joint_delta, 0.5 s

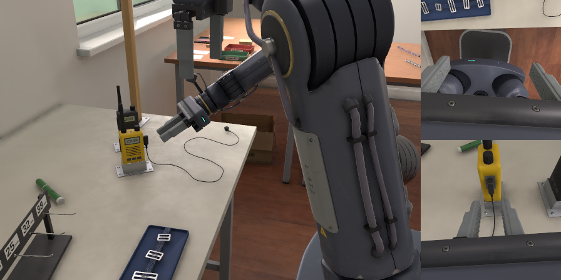R joints 28 29 9 98 62 37 -119, 588 -255 94, 65 58 -50, 67 -75 0, 27. L joints -49 30 0 51 -14 113 45, 377 -25 375, 0 0 -100, 0 -100 0, 110. Torso joints 387. Base. Camera 139 532 543, 33 -82 -46, -93 -37 0

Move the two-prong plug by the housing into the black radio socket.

R465544508463501463517497 B500500500
